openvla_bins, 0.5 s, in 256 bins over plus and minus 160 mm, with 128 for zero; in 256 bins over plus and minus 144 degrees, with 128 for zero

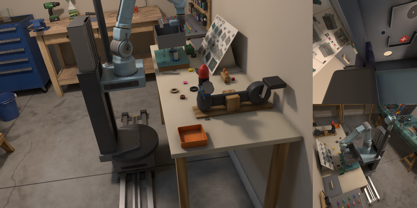R 175 -492 1740, 12 84 52, -99 15 -1, 2. Base. Camera 1539, -11 -85 -52

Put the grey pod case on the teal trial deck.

129 134 132 128 128 128 0 128 128 128
